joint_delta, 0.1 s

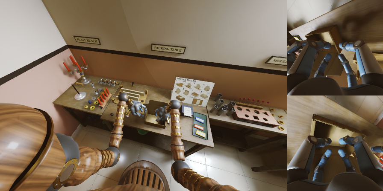R joints -37 12 27 98 13 -101 -52, 609 -18 879, 5 32 -95, 40 86 31, 41, tips 0 -30 179, 31 1 179, 0 30 179, -29 0 179. L joints -2 5 10 105 32 -105 -63, 599 159 911, 12 -52 -85, -40 76 -52, 44, tips 0 32 179, 32 0 179, 0 -31 179, -32 0 179. Torso joints 513. Base. Camera 112 20 1755, 64 16 -75, 24 -97 0

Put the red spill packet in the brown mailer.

R520498479523444465418499t500500500i500500500m500500500r500500500 L485489476541429502466499t500500500i500500499m500500500r500500500 B500500500
